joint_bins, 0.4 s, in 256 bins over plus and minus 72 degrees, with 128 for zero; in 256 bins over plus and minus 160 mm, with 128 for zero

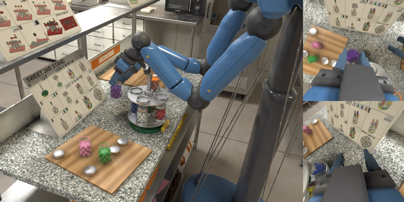R joints 0 12 101 28 -70 -34, 639 -118 1004, 63 44 -64, 57 -82 0, 62. L joints -10 23 113 2 -104 -4, 609 110 1099, 50 -13 -86, -26 -96 -1, 39. Torso joints 745. Base. Camera 359 1175 1623, 7 -87 -50, -99 -11 4

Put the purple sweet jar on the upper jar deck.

128 128 128 128 128 128 167 113 128 133 120 123 139 80 128 128 128 128
